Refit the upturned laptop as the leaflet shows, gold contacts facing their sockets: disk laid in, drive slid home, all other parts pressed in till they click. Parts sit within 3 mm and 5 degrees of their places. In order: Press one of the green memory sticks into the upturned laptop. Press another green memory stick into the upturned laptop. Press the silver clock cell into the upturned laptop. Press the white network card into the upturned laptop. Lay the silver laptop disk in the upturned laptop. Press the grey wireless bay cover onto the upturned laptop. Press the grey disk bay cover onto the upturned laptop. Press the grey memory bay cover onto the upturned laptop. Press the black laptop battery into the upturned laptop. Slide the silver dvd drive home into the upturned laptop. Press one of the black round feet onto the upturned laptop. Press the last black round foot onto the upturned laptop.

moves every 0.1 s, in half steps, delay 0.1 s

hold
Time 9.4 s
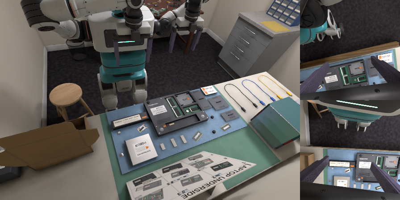C551 R489616396500600500596500528128e417562378 L554623440500600500596500529128e585569508

B504500500
B514500500
B522500500
B520500500
hold
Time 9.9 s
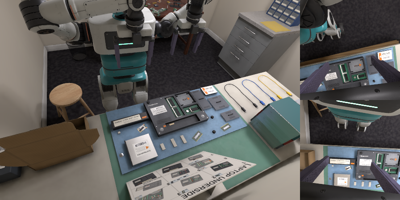C551 R491616388500600500596500528128e419562370 L557623432500600500596500529128e587569501

hold
hold
hold
hold
hold
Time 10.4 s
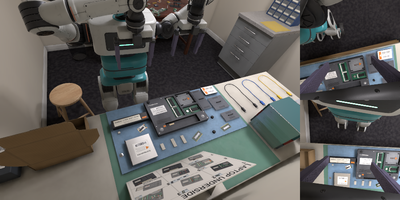C551 R491616389500600500596500528128e419562370 L557623433500600500596500529128e587569501

hold
R482508498500502500500 L513512502500494500460
R462518494500504500500 L530528502500484500460
R437528491500512500500 L547546503500466500460e514542517
R418534489500520500500 L559558505500448500500e502536528
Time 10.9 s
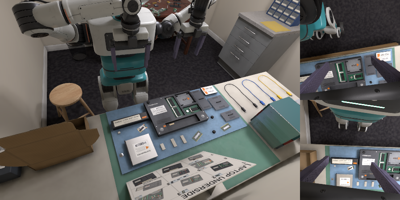C551 R485619388500600500597500526128e415563369 L561627433499600500593501538118e589572501

R407538488500524500500 L565560505501434499460e487514536
R407540488501528501500 L565560505500424497460e473492533
R407540488501532501500 L563558506500420497477e471480527
R407540488500536503500 L563556506500420497500e474476516
R406540487500538503500 L562556505500420497500e481474504
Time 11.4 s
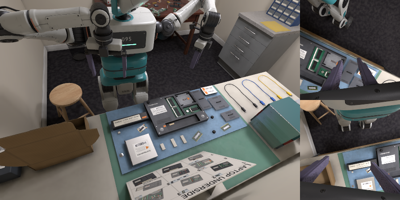C551 R460630385501600500600499499128e389571369 L579644435499600500548501587044e585576509

R406540487501538501500 L562558505500420497500
R407540488501538501500 L565558505500420497500
R408540487500540503500 L568558505500424497500
R408540487500542503500 L566560507500432497500
R407538488499542501500 L562558505499444499500
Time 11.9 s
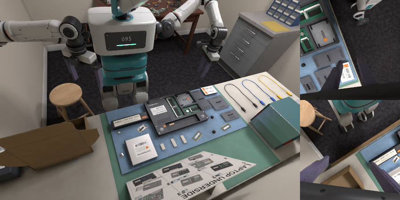C551 R431643380501600500590500457128e357588384 L598663437499600500471499596044e585571506

R407538488499542501500 L547544503499464499500
R407540488500540503500 L533528500500482497500
R406540487500540503500 L520514484
R406540487500538503500 L514506465
R406540487500536503500e473566594 L519504441
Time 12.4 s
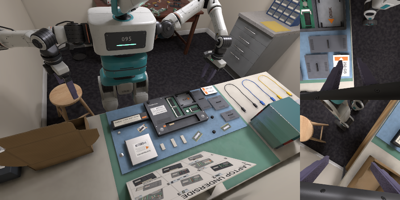C551 R408653378501600500570499428128e342604403 L606670435500600500454500589044e589574503

R407540485499534501500e484562586 L524506420
R411538484499530501500e489542585 L524506412
R414536487500528503500e495516573 L524506412
R430528489500520503500e497500555 L519504430
R451518491500512503500e497492535 L516504452
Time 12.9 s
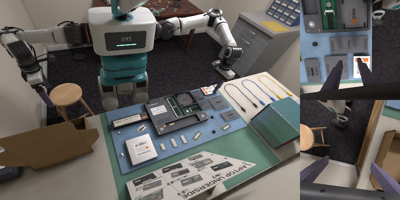C551 R383664375501600500545500411128e337618428 L612671413499600500454499589044e603594488

R462514494499508501500e500490527 L516504461499498499500
R465514495499508501500e501490524 L513504461
R465514492499508501500 L513502455
R463514493 L516504435e494552421
R468514495500502500500 L523506413e494530402
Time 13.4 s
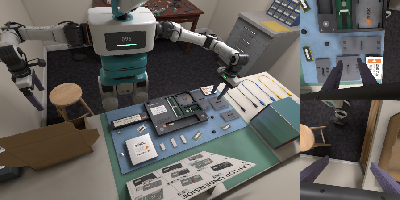C551 R373668373500600500538500407128e337616436 L616672401499600500453500588044e605625474

R482510498500502500500 L526506405e494502399
L526506405e492482406
L529508405e485480407
L530512406
L527522412
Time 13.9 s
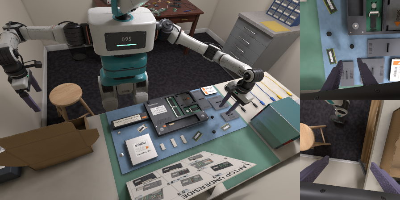C551 R369670372500600500537500407128e337616439 L624675375499600501453499588044e602626446

L522528424
L517530451
L512528475
L507516490
hold
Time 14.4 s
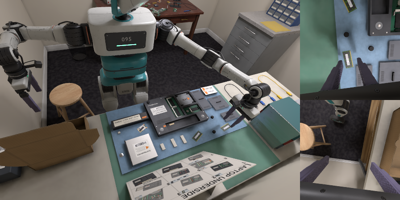C551 R369669372500600500537500407128e337616439 L628682361499600501453499588044e594624427

R499500499 L501500499
hold
R500500500
L504504499500498500500
L506508497500496500500
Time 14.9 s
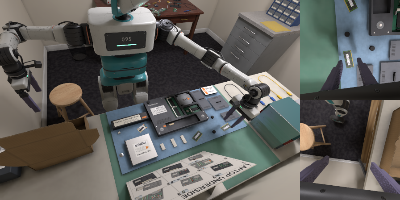C551 R369669372500600500537500407128e337616439 L628682361500600500453500588044e594624427

L506516497500494500500
L506526497
L504538499500498500500
L503544500500498500500
L501536499
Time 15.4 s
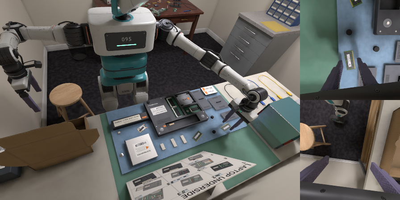C551 R369669372500600500537500407128e337616439 L629689360500600500450500587044e593625425

L500524497
L500512500
hold
hold
L501504501500500500480
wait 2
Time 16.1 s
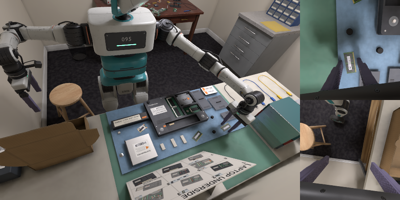C551 R369670372500600500537500407128e337616439 L629693360500600500450500586044e592627425

hold
hold
L500504500
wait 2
L500488500
L499466501
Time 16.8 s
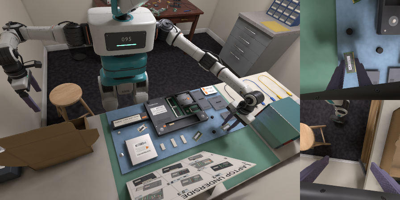C551 R369670372500600500537500407128e337616439 L629692360500600500450500586029e592627425

L487440504500496500500
L470428506500492500500
L446438515501482501500
L424458521501468501500
L413476524501456501500
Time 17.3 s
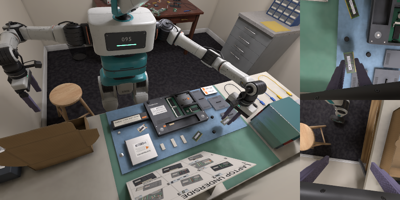C551 R369669372500600500537500407128e337616439 L620678362501600500441501580029e596625431

L410486527500448503500e516508537
L409496525500442503500e519490537
L410500524501438504500e513486523
L410500524501436504500e509490519
L411502522500436503500e505496512
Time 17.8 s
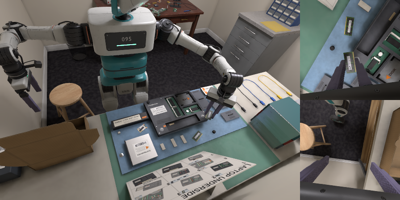C551 R369669372500600500537500407128e337616439 L596675369501600500408501539029e600626441

L411502522500438503500e503496506
L410502524500440503500e500496497
L410504524501442501500e497504494
L410510524501448501500e496504490
L414518522501458501500e495500486
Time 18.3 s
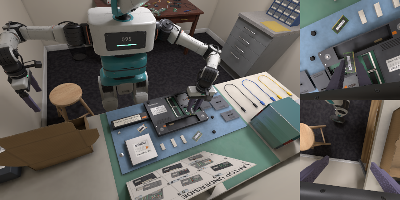C551 R369669372500600500537500407128e337616439 L571676375501600500402501483029e601626442

L426524520500468503500
L449526512500482503500
L474526508501494501500
L491516503
hold
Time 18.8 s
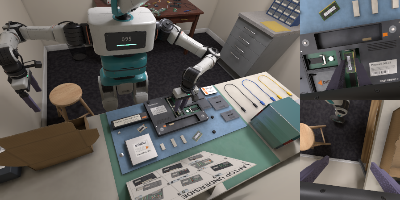C551 R369669372500600500537500407128e337616439 L557682379500600500407500463029e599628439

hold
L500506500
L500512500500498500500
L501516501
L501516501
L501512499
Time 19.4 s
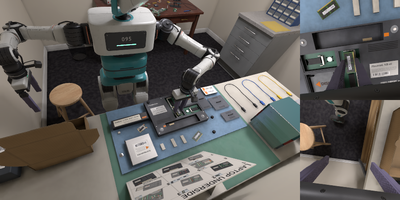C551 R369669372500600500537500407128e337616439 L557684379500600500407500463029e599629440

L501508499
L500504500
L500502500500500500510
L500502500500500500506
hold
